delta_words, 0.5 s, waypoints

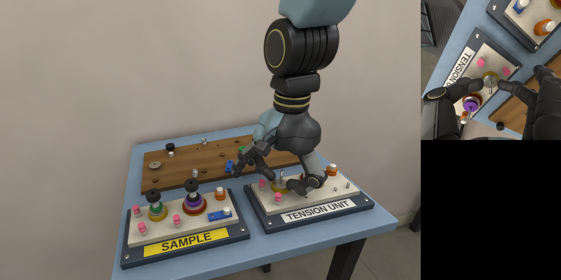R 125 338 382, -2 100 2, -72 -3 70, 26, tips 0 -26 158, 30 97 175, 0 23 160, -30 98 175. Base. Camera 382, -4 50 87, 100 8 0

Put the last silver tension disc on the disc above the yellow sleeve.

R left 1 up 19 open 6t500496500i500525484m500504499r500527482
